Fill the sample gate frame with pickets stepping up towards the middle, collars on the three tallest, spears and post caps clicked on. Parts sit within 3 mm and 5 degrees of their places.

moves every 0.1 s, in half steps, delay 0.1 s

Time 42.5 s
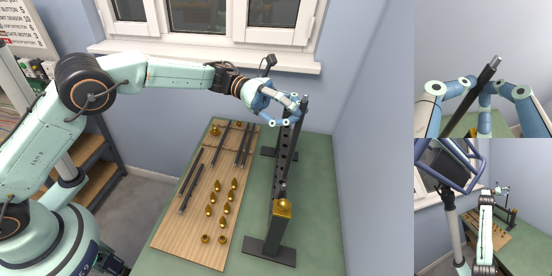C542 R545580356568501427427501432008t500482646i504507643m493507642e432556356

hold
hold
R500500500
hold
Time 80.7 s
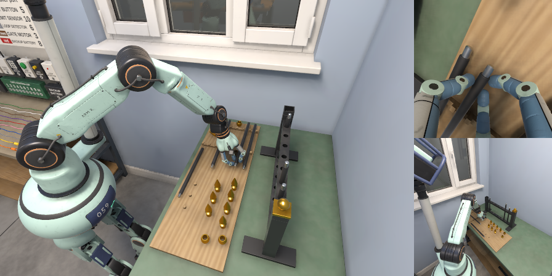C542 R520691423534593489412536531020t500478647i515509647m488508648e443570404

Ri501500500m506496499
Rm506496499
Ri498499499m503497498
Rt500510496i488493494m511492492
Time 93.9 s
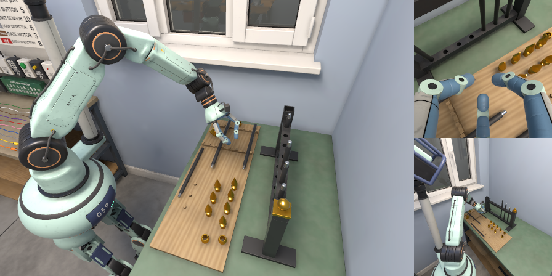C542 R511651415544578455410539479029t500477646i520512646m480511646e426549406

R438578577560536516500
R451576563550536515500
R468572546542534513500
R486556524527522507500
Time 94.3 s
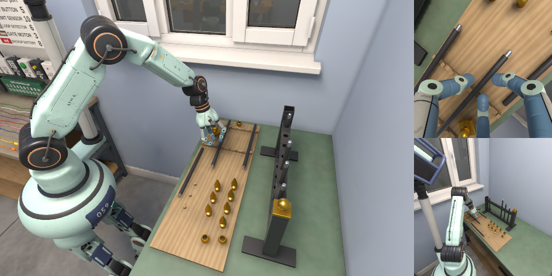C542 R497668433527595483406530518030t500477646i520512647m480511646e427551407

R498534508514512504500
R498516501
hold
hold
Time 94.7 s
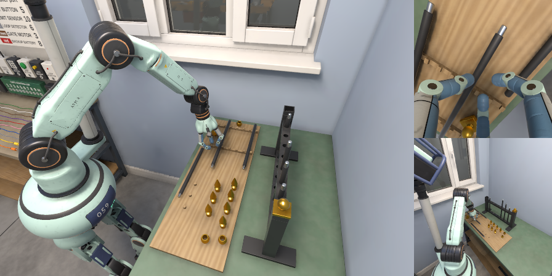C542 R495677436522597492408523532030t500477646i520512647m480511646e430554407

hold
R504510500500498500500
R506522499
R510534497500498500500
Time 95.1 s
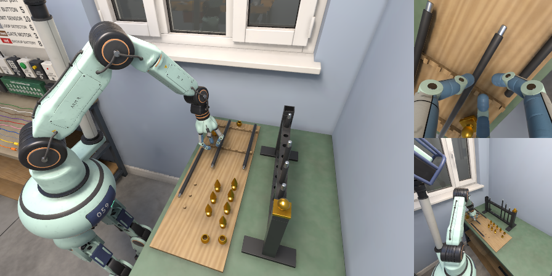C542 R495678436522597493408523531030t500477646i520512647m480511646e430554407

R511542496500496500500
R510542497
R508538498
R506526499
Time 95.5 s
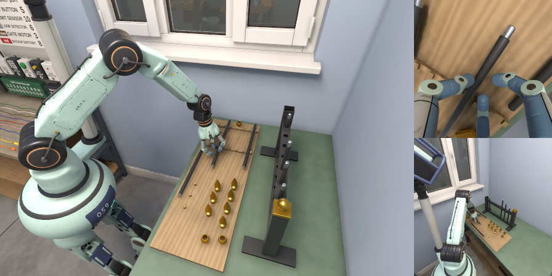C542 R498686435522597493407523530030t500477646i520512647m480511646e435560408

R503518498
hold
hold
hold
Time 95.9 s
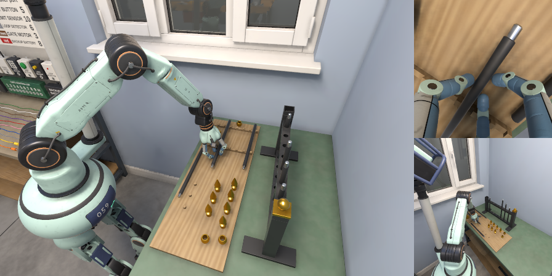C542 R499690435522597493407523530030t500477646i520512647m480511646e437563409

Rt500504500i496497500m504498500
hold
Rt500504500m504498500
Rt500499500i495497500m504497500
Rt500498500m504497500
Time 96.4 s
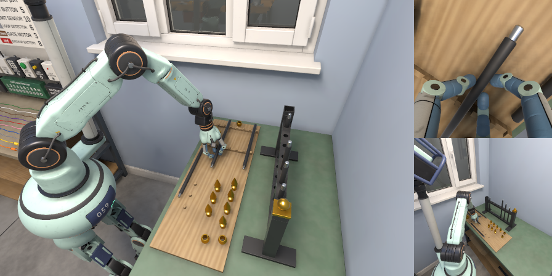C542 R499690435522597493407523530023t500480647i517510647m484510647e437563409

Ri495497500m504497500
Ri495497500m499500500
Ri495497500
Rt500504498i495497497m505497497
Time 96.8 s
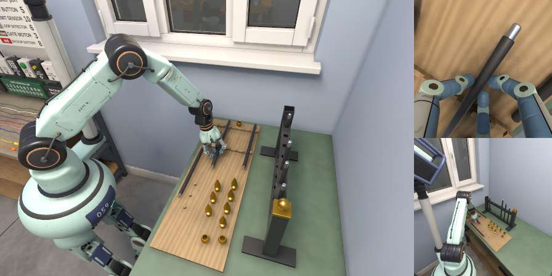C542 R498690435522597493407523529019t500477647i513508647m487508647e436563409

Rt500513495i486491491m516491492
Rt500520490i479486483m525486484
R500500500t500522489i479485483m522486484
Rt500522488i482485485m516486487
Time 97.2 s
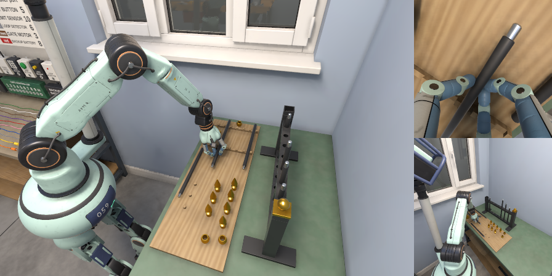C542 R499690435522597493407523529009t500479646i506506644m494506644e437563409

Ri483485486m515487488
Rt500522488m515486488
Rt500522489i484485486m514486488
hold
R498496501497500499500t500521489i485484486m514485488
R497488502491500496500
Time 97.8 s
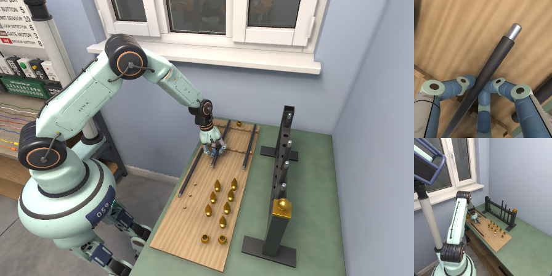C542 R498690435522597493407523529008t500480646i506505644m494506643e437563409

R496474505479498491500
R498458508468496484500t500522489i486483487m513485489
R503442514458492475500
R509430520451488470500
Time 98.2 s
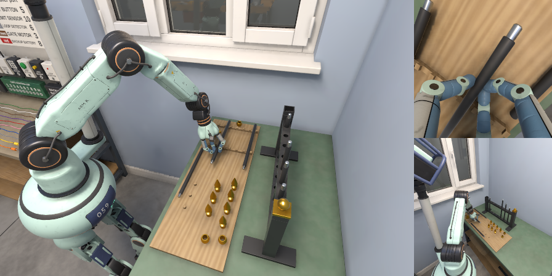C542 R498685435528594480409533524008t500480646i506505644m494505643e433561413

R515424526448484470500
R520422530448480470500t500523488i487483488m512485490
R522424534450478473500t500522489i480488485m519488486
R523426540451474475500
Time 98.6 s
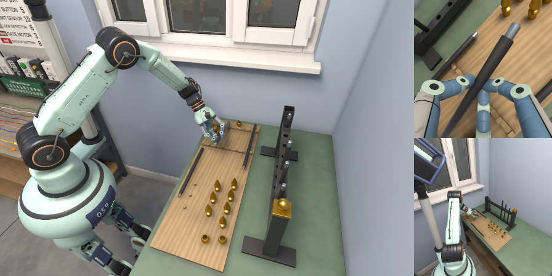C542 R502668440551573454417556497008t500479646i506504644m494504643e426562424

R527428544452468477500
R531434547454466480500
R536438551456462484500m518487485
R539442556457460485500
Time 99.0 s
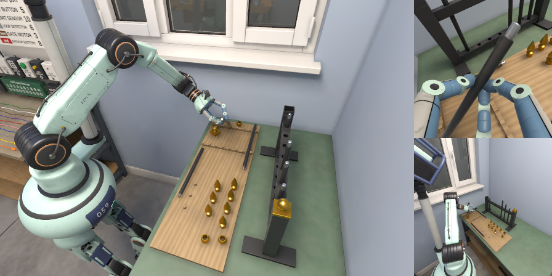C542 R508652449572545447432561459008t500479646i506505644m495505644e423565431

R544448560459456489500i480487484
R547454563460454495500
R553458564463452500500
R556460567467450503500
